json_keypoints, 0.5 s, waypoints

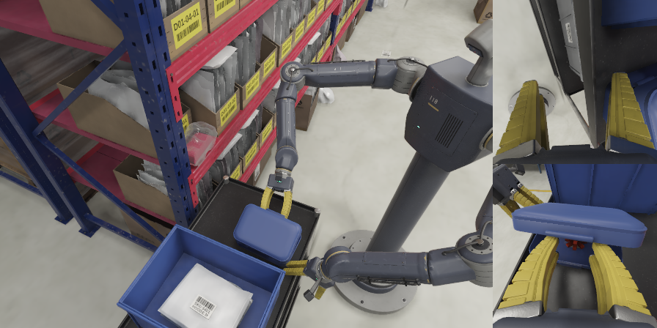R 709 -90 941, 59 64 -49, 68 -72 -13, 56. L 722 139 848, 22 -34 -91, 51 -76 41, 110. Camera 1116 501 1959, -31 -62 -72, -89 45 -1
{"right": {"points": [638.3, -167.0, 999.7, 683.3, -62.5, 945.7, 734.9, -117.8, 935.6]}, "left": {"points": [694.6, 179.6, 957.4, 755.0, 89.7, 874.3, 688.1, 188.1, 821.3]}}

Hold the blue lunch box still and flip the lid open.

{"right": {"points": [679.7, -133.8, 1055.2, 727.5, -32.0, 998.9, 777.4, -88.1, 990.4]}, "left": {"points": [695.2, 178.1, 957.0, 755.5, 88.2, 873.8, 688.7, 186.6, 820.9]}}
